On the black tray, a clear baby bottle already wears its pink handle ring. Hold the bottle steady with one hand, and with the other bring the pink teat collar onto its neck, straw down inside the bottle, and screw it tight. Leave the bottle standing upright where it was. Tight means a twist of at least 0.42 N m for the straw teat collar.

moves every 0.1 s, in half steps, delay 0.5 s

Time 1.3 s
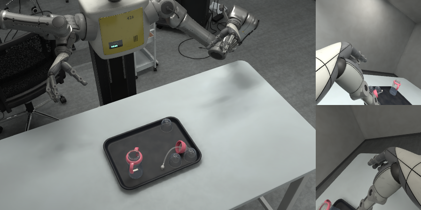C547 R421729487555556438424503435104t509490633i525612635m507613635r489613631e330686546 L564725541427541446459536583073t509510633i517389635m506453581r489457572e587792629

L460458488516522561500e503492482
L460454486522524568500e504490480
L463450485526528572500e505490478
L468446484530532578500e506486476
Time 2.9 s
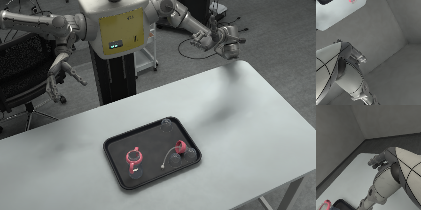C547 R420729487555556438424503435104t509490633i525612635m507613635r489613631e330686546 L546689518471414458575453546073t509510633i517389635m506453581r489457572e592779613

L487582432585528592500
L484590439586522590500
L484594450583518587500
L485598459579510585500e505474487
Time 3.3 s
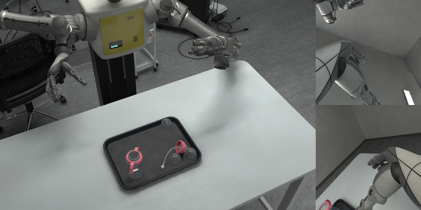C547 R420729487555556438424503435104t509490633i525612635m507613635r489613631e330686546 L547698498503448414600507500073t509510633i517389635m506453581r489457572e594774608

L486598466575504579500e507472488
L489592474571498573500e506474490
L492590482567494569500e506474490
L494582489559488561500e506476492
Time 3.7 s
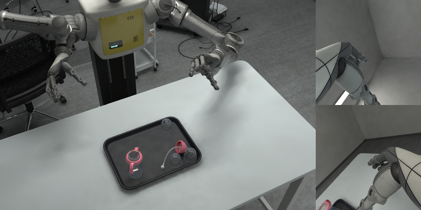C547 R420729487555556438424503435104t509490633i525612635m507613635r489613631e330686546 L543720482496513401572569507073t509510633i517389635m506453581r489457572e595768605

L498578495556486554500
L501568498550484547500e503482493
L502562501542484539500e503484493
L503552503536484532500e503484493
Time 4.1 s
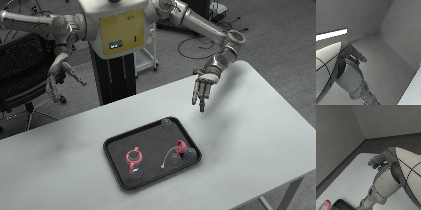C547 R420729487555556438424503435104t509490633i525612635m507613635r489613631e330686546 L539743475472556422524583551073t509510633i517389635m506453581r489457572e596764602

L503542503529486525500e502486494
L503532503522490520500e500490494
L503522503516492513500e500494496
L500512504508494506500e500496496
